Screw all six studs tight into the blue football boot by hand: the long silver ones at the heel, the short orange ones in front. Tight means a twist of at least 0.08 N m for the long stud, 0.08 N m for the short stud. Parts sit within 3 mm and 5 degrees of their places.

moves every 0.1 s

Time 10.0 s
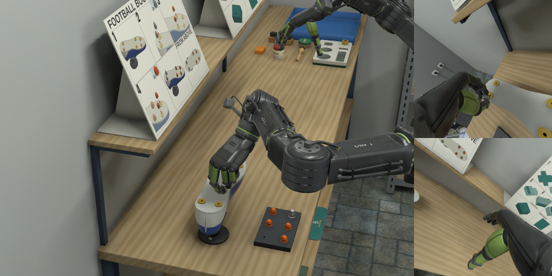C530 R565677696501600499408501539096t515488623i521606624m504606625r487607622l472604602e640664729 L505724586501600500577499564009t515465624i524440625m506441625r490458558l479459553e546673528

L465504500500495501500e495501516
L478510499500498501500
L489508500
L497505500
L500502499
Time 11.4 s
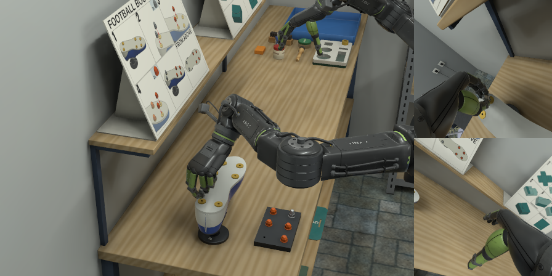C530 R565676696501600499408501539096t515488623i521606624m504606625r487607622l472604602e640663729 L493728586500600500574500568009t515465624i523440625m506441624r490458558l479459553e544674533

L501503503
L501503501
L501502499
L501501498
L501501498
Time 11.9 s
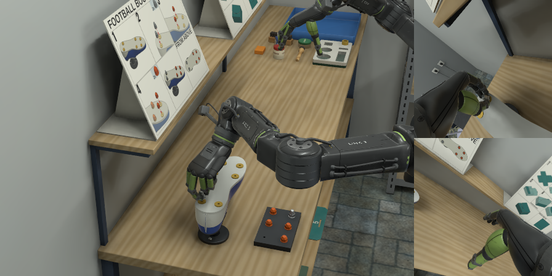C530 R565676696501600499408501539096t515488623i521606624m504606625r487607622l472604602e640663729 L493730587500600500574500568009t515465624i523440625m506441624r490458558l479459553e544675534

L501501499
L501501499
L501501500
hold
hold
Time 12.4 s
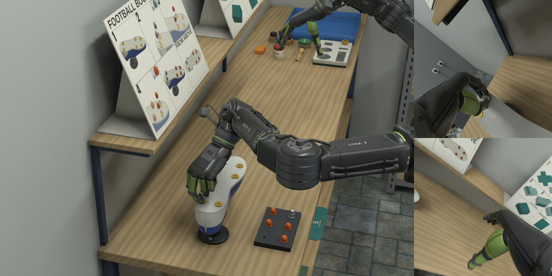C530 R565676696501600499408501539096t515488623i521606624m504606625r487607622l472604602e640663729 L493731587500600500574500568009t515465624i523440625m506441624r490458558l479459553e544676533

hold
L501500499500507500500t501489497i499505499m500504499
L501500499500515500500t502486495i499507498m500506498r500500499l500499499
L501499499500529500500
L501500499500541500500r500499498
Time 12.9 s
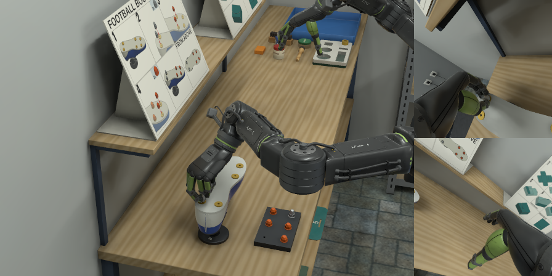C530 R565676696501600499408501539096t515488623i521606624m504606625r487607622l472604602e640663729 L494731586500600500588500548008t515464624i523440625m506442625r490458557l478458552e546676527

L501500499500546500500l500500499e516499462
L501500499500548500500t501491497i499505498m500503499
L501500500500548500500t500489497i499506498
L501500500501547500500t500488496m499504499
L501500500501543500500t501486496i499507498e509499484
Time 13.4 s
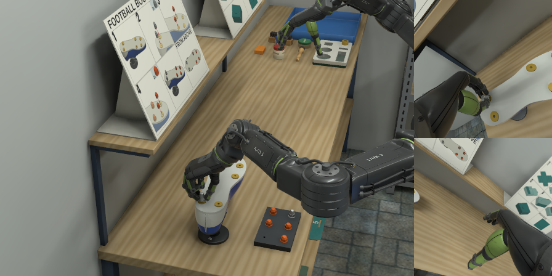C530 R565676696501600499408501539096t515488623i521606624m504606625r487607622l472604602e640663729 L494731586500600500592500462008t515465624i524440625m506442625r490457556l478458551e554676510

L501500500500539500500m500505498
L501500500500537500500
L501500500500537500500m500504498
L501500500500537500500
L501500501500540499500e490514517
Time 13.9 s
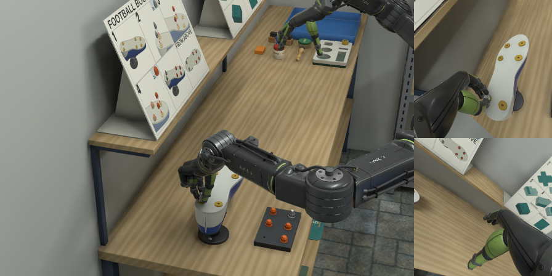C530 R565676696501600499408501539096t515488623i521606624m504606625r487607622l472604602e641663729 L493731586500600500545500411008t516464624i524440625m506443624r490457556l478458551e555678509

L501500501499544499500
L502500501499546500500
L502500501500547500500
L502499501500534499500
L503499501500515499500t499487495i499508497
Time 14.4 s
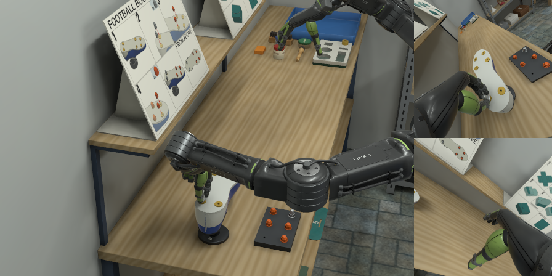C530 R565676696501600499408501539096t515488623i521606624m504606625r487607622l472604602e640663729 L493731586500600501470501405008t516464625i524440625m506443624r490457556l478458551e546683526

hold
hold
L503500500499498500500t500487496i499506498m500503499
L503501501499493500500t500494499i499502500m500501500
L502501501498477500500t501500500i500499500m500499500
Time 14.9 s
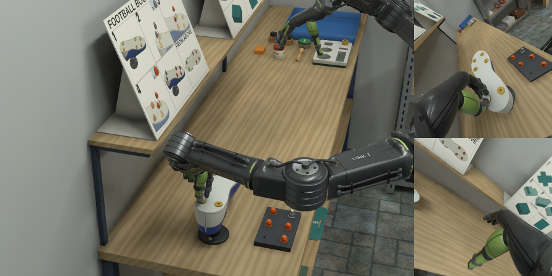C530 R565676696501600499408501539096t515488623i521606624m504606625r487607622l472604602e641663729 L493731586500600501472501404008t514466624i524441625m506443624r490457556l478458551e547683525

L502501500499461500500t501502500i500497500m500497500e515496465
L503501499500455500500t501503500i500495500m500496500
L503501500500456500500i500496500
L502499501500458501500i500499500m500498500
L501498500500461501500
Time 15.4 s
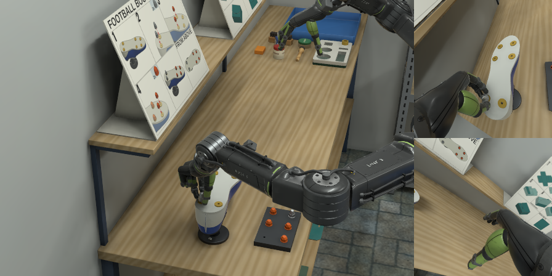C530 R565676696501600499408501539096t515488623i521606624m504606625r487607622l472604602e641663729 L493732586500600500547500412016t515469625i524437625m506439624r490457556l478458551e555680509

L501498500500462500500
L501498501500462500500r500502502l500501502
L501498501500461501500i500499501m500499501r500501504l500501503
L501499501500458501500r500502507l501502506
L501499501501455500500
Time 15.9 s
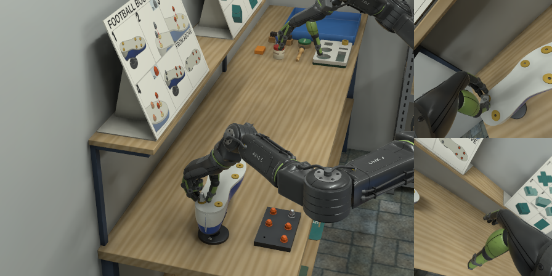C530 R565676696501600499408501539096t515488623i521606624m504606625r487607622l472604602e640663729 L494732586500600500594500466017t515469625i524437626m506437625r490458560l478460554e554678510

L501498500500452500500m501499500r500500504l500500503
L501498500500451500500r500500502l500500502e482500535
L501499500500451500500r500501503l500500502
L501499500499451500500e483499544
L502499500499464500500
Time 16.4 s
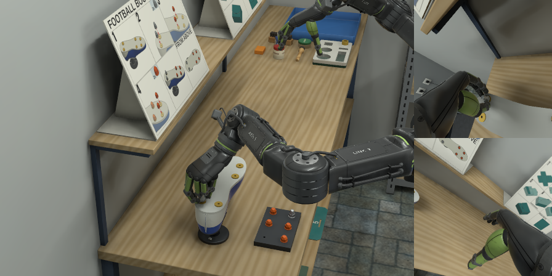C530 R565676696501600499408501539096t515488623i521606624m504606625r487607622l472604602e640663729 L493732586500600501585500553018t515469625i524437626m507436625r490460565l478460559e545678528

L502498500499484500500l500501501
hold
hold
Lt500498500i500502500m500501500
L500500500t500495500i500506500m500505500l501500500
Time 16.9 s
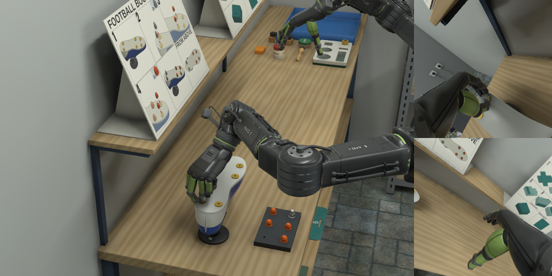C530 R565676696501600499408501539096t515488623i521606624m504606625r487607622l472604602e640663729 L493731586500600500576500565017t515469625i524437626m507436625r490460566l478461560e544678532

L500500500500501500500
L501499500500503500500t500498499i500502499m500502500
L501499499500506500500t501495498i499502499m499500499
L501499499500516500500t501490497i499503498m499502498r500500497l500500498
L501499499500528500500t501488497i499505499m499504498l501500497
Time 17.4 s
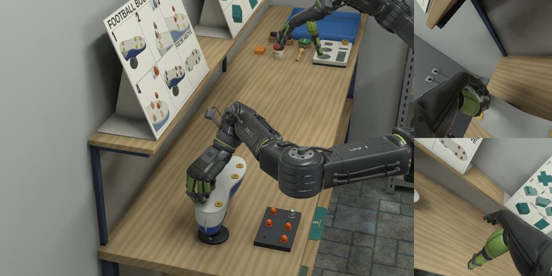C530 R565676696501600499408501539096t515488623i521606624m504606625r487607622l472604602e640663729 L493732587500600500584500554010t515466624i524441625m506440625r490460565l479461559e545679529

L500499499500539500500t501487496i499506498m500505498r500500497
L500499498500547500500r500500497l501499497
L500499498500551500500t500486495i499507498m500505498r500500497e518496463
L500499499500551500500i499506498l500500498
L500499499501547500500r500500497l500500498
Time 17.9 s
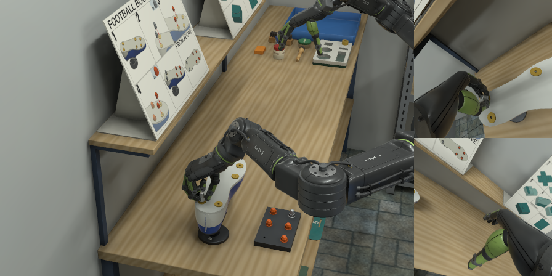C530 R565676696501600499408501539096t515488623i521606624m504606625r487607622l472604602e640664729 L494732586500600499596499472008t515465624i524442625m506441624r490460561l479460555e553678512

L500499499501542500500l500500498e508498487
L500499499501539500500
L500499499500538500500r500499498l500499498
L500499500500538500500
L500499500501540500500
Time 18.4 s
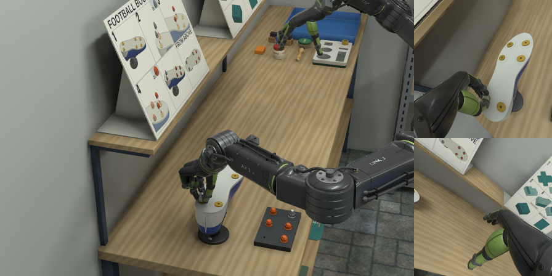C530 R565676696501600499408501539096t515488623i521606624m504606625r487607622l472604602e640663729 L494731586500600499551499414008t515465624i524442625m506441624r491460558l479460552e555679509

L500499500501542499500r499499499l500499499e489518521
L500499500500544499500
L500499501500547499500
L501499501501542500500t499487496r500498499
L502498501501524500500
